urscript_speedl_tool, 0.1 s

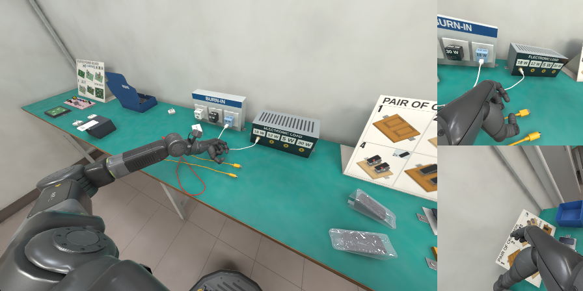R 485 74 205, 1 24 97, 98 18 -6, 96, tips 15 -12 123, 21 106 124, 4 106 125, -13 107 122, -28 104 102. L 7 462 423, 68 68 -27, -37 0 -93, 15, tips 17 -26 106, 18 -68 108, 6 -44 74, -10 -40 66, -21 -39 60. Base. Head 28 37. Camera 506, -4 68 73, 100 6 0

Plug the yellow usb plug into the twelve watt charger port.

speedl(in_tool([0.000, 0.000, 0.000, 0.00, 0.00, 0.00]), a=5) # right
rq_move(0) # right
set_thumb([0.000, 0.000, 0.000]) # right
set_index([0.000, 0.000, 0.000]) # right
set_middle([0.000, 0.000, 0.000]) # right
set_ring([0.000, 0.000, 0.000]) # right
set_little([0.000, 0.000, 0.000]) # right
speedl(in_tool([0.012, 0.002, 0.087, 0.03, -0.64, -0.03]), a=5) # left
rq_move(216) # left
set_thumb([0.000, 0.000, 0.000]) # left
set_index([0.000, 0.000, 0.000]) # left
set_middle([0.000, 0.000, 0.000]) # left
set_ring([0.000, 0.000, 0.000]) # left
set_little([0.000, 0.000, 0.000]) # left
set_base([0.000, 0.000, 0.00])
set_head([0.00, 0.00])
